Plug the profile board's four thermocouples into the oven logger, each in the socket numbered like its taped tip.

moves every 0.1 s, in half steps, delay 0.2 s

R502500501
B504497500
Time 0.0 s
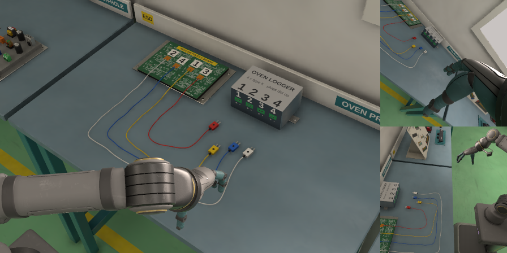C548 R490678361500600500563500578081t513490603i518589604m503590605e399643336

B515491500
B525485500
B527483500
B519488500
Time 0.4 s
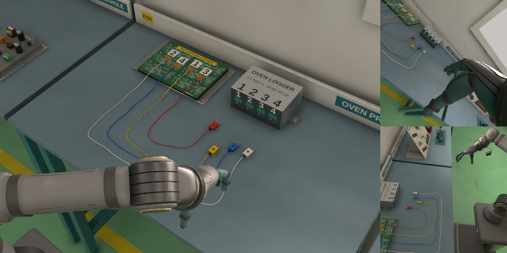C548 R493678362501600500563500578081t513490603i518589604m503590605e401643337

hold
hold
hold
hold
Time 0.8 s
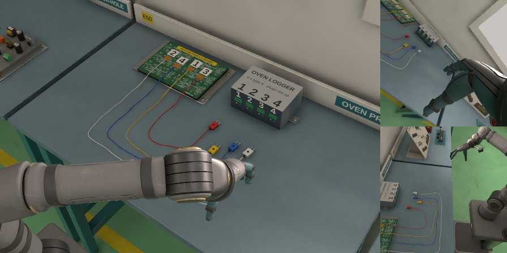C548 R502678365500600500563500578081t513490603i518589604m503590605e410643340

hold
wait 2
Rm500499500
Ri498500500m500487500
Ri497500500m500460488
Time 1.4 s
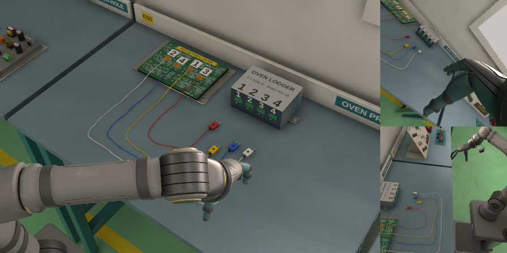C548 R501678365500600500563500578081t513490603i518589604m503590605e410643340

Ri496500500m501453471
Ri497500500m502463460
Ri498500500m502483468
hold
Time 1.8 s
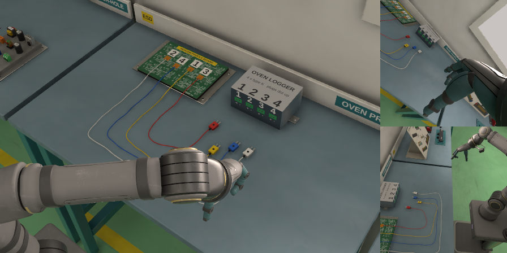C548 R501678365500600500563500578065t513490603i514589604m504546587e410643340

hold
Rm500500498
R502500505
R502498520506502500500
R503496549514506497500
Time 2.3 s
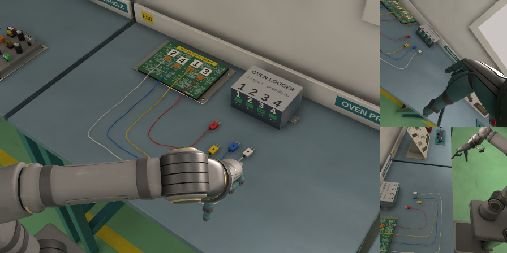C548 R501678365500600500563500578060t513489603i513589604m505536563e410643340

R508498584525512497500
R513498620536518498500
R512500652548524500500
R505500680559530505500
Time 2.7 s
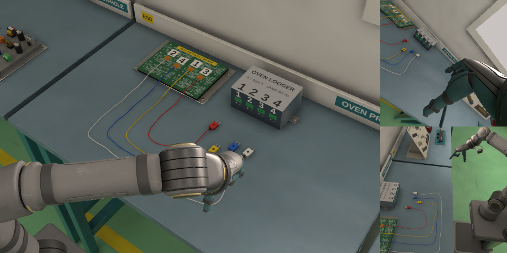C548 R502678371501600506565495576061t513489603i513589604m505537562e409643340

R491500698569538511500
R476502704576544521500
R458506699581552529500
R441516683583558539500
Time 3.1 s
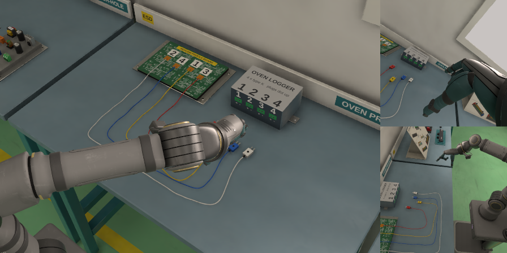C548 R503678398502594534576476561061t513489603i513589604m505537562e410643340

R428528656583562545500
R419542622581566551500
R428566580569570548500
R455598540548574540500
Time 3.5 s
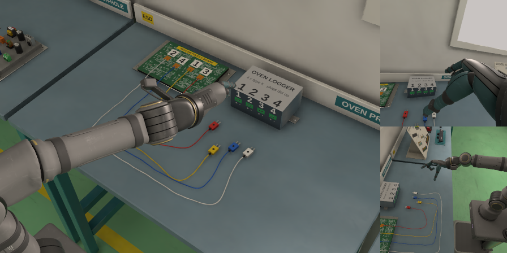C548 R496679430503571570593473523061t513489603i513589604m505537562e409643341

R483626504524574530500
R499640476508572523500
R498634458495568517500
R489618448490560513500
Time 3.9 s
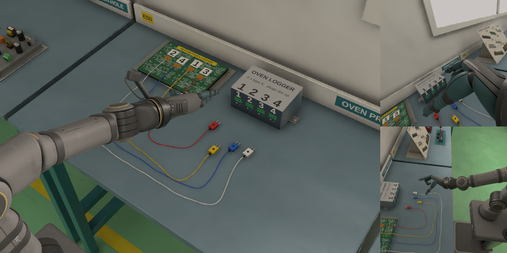C548 R487691440520548585598495479061t513489603i513589604m505537562e411643345

R482598445487552510500
R481576447487542505500
R484554456488530504500
R490534472493520501500
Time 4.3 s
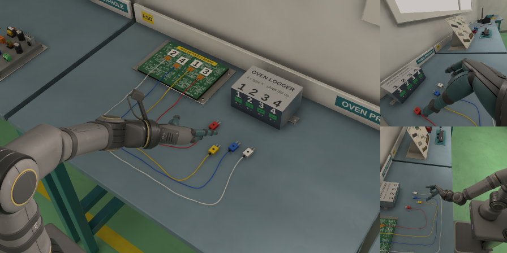C548 R487711433544553573585502447061t513489603i513589604m505537562e419643352

R495518485
hold
hold
hold
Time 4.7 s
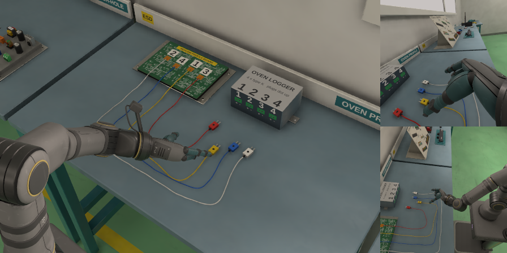C548 R485719427552557563577500436061t513489603i513589604m505537562e422644356

hold
hold
R503498499
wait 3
R509518510t500503501i500497501e530506517
R516540520t500508501i500492501e553514535
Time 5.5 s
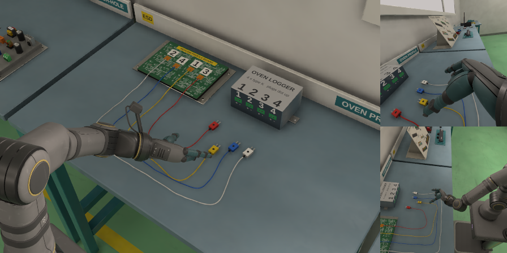C548 R485719427553557563577500436061t513489603i513589604m505537562e422644356

R524562532t500511501i500489501
R528572538499500502500t500512500i500488500
R525568534t500511500i500488500
R521556528500502500500t500512500i500487500
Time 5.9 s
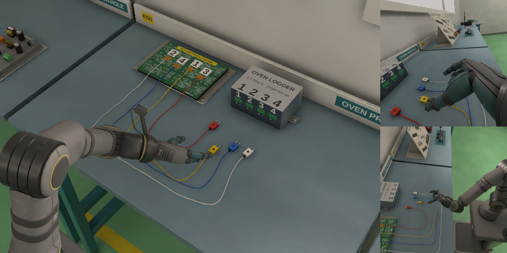C548 R487725430553557563576500435047t513498605i513579605m505537562e429645360

R513534516t500514500i500487500
Rt500512500i500489500
Rt500509500i500495500
Rt500501500i500496500
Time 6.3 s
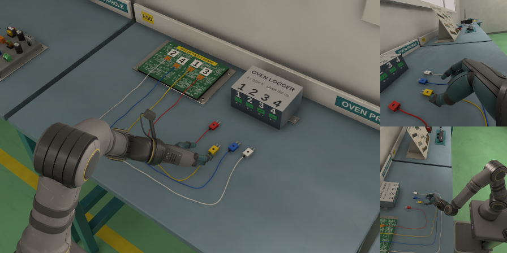C548 R490733434553557562576500435025t513513605i513564605m505537562e438651368

Rt501518495i502479494m500500498
Rt500501500i499499500m500500501
R508508508t501515496i501488496m500500499
R521522522500498500500t500493502i499510503m500500501
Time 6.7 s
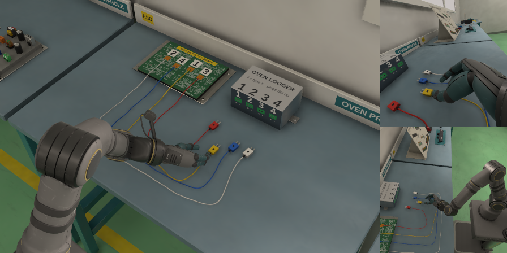C548 R490734434553557562576500435006t513524603i514550603m505537561e439651369

R531534535
R534540538
R528538531500498500500
R519532521i500502500
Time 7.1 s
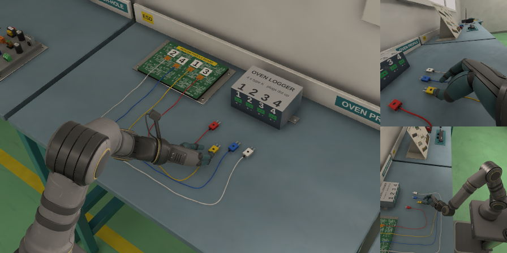C548 R493737438553557562576500435012t513522604i513557606m505537562e442654371

R512522514t500508500i500493500
R508514508t500507500
R505506504
R503506503t499506499i500492499
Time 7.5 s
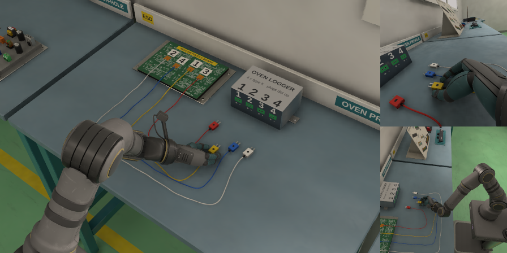C548 R496742441553557563577500436011t513523605i513556606m505537562e446659376

Rt499501499i500495499
R503506503t500509497i501489496m500500499
R502500505t501517494i503482493m500500497
R502490505t502523491i504478490
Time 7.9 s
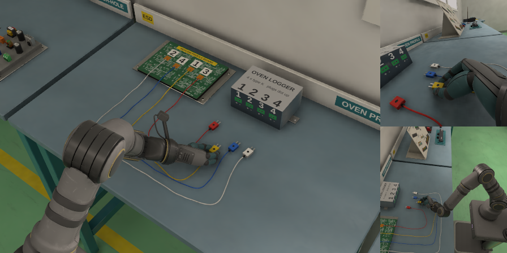C548 R497742441553557563577500436006t514525605i513552606m505537562e447659376

R504472510m500500497
R508452516500498500500t501518494i503482493m500500497
R515444537t500511497i502488496
R525446565500496500500t500509498i502490497m500500497
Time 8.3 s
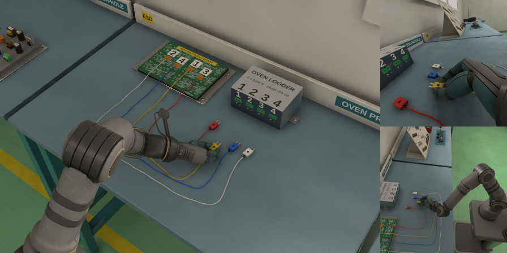C548 R497740443553557563577500436004t514527604i513550605m505537559e446659376

R533458592t501510497
R540472606500496500500m500500497
R544488607500496500500t501513496i501488496
R544500596500494500500t502515495i502485494m500500498
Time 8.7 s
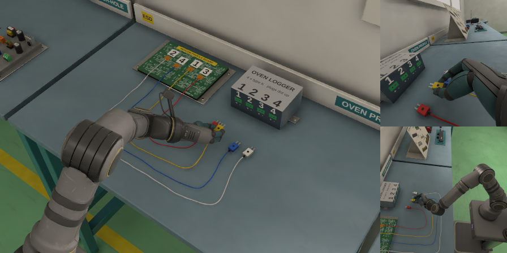C548 R501732453552557564578500437005t513526604i514551606m505537556e446659376

R539510577t502517494i502483493m500501498
R532514554t502519493i503482492
R522512535500496500500t503521492i504480492
Rt502519493i503482493
